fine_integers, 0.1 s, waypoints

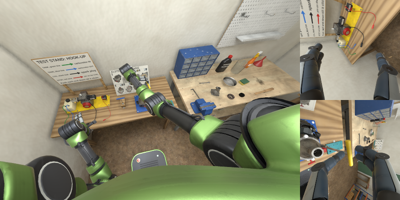R 692 -99 1156, 10 -80 -59, 7 -58 81, 25, tips 0 -22 145, 12 21 146, -12 21 147. L 426 386 1147, 69 33 -65, -58 -28 -76, 126, tips 0 75 145, 12 -74 147, -12 -74 147. Base. Head -12 58. Camera 102 -13 1834, 52 -11 -85, -21 -98 0
69202,-9932,115577,21936,1320,685,2527,0,-2151,14548,1151,2088,14624,-1152,2085,14680,42569,38589,114722,-19835,12488,-5799,12610,0,7518,14543,1152,-7407,14654,-1151,-7406,14655,0,0,0,-2081,10136

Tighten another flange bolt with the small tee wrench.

68818,-9591,119216,21817,3206,1708,2492,0,-2177,14555,1151,2125,14634,-1152,2163,14637,42558,38533,114751,-19837,12488,-5803,12610,0,7519,14542,1151,-7410,14652,-1151,-7410,14652,-44,-83,-2,-2153,10128
